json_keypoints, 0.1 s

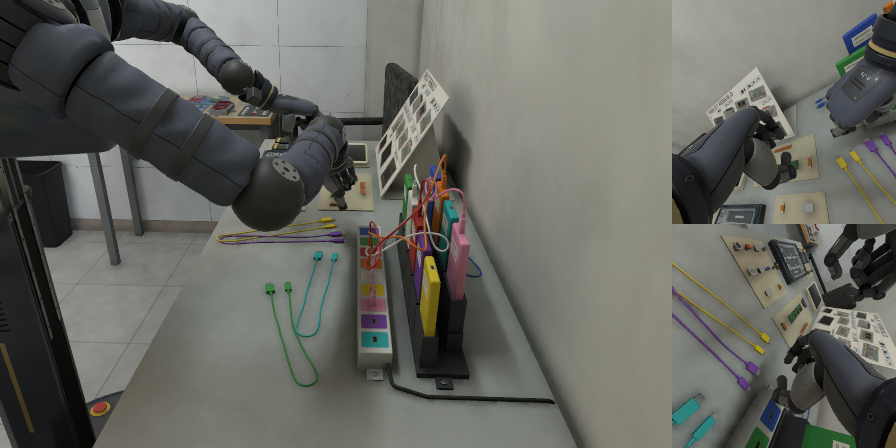R 524 100 814, 33 -2 -94, 5 100 0, 10, tips 17 29 106, 18 65 107, 6 44 74, -10 40 66, -21 39 59. L 485 227 913, 30 0 -95, -95 0 -30, 11, tips 17 -28 106, 17 -66 108, 7 -44 74, -10 -41 66, -21 -39 60. Base. Camera 279 -889 1265, 21 88 -44, 97 -23 1
{"right": {"points": [484.4, 102.5, 927.3, 523.5, 85.1, 814.2, 525.2, 115.1, 814.1], "thumb": [17.2, 29.1, 106.4], "index": [17.5, 64.8, 107.5], "middle": [6.4, 43.5, 74.1], "ring": [-9.8, 40.1, 65.9], "little": [-21.4, 39.0, 59.5]}, "left": {"points": [449.3, 226.5, 1028.0, 470.2, 226.5, 908.8, 500.1, 226.6, 918.1], "thumb": [17.2, -28.5, 106.5], "index": [17.3, -65.9, 108.0], "middle": [6.6, -43.8, 73.8], "ring": [-9.9, -40.6, 65.6], "little": [-21.1, -39.3, 59.9]}, "base": [0.0, 0.0, 0.000]}

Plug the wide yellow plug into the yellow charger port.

{"right": {"points": [485.3, 104.3, 911.0, 524.7, 87.3, 798.0, 526.3, 117.4, 798.0], "thumb": [17.1, 29.0, 105.9], "index": [17.2, 64.9, 107.5], "middle": [6.3, 43.5, 74.2], "little": [-21.1, 39.0, 59.6]}, "left": {"points": [449.9, 225.7, 1028.0, 470.4, 225.9, 908.7, 500.9, 226.1, 918.2], "thumb": [17.2, -28.4, 106.5], "index": [17.0, -65.9, 108.0], "middle": [6.6, -44.0, 73.4], "ring": [-9.9, -40.6, 65.8], "little": [-21.5, -39.5, 59.6]}}
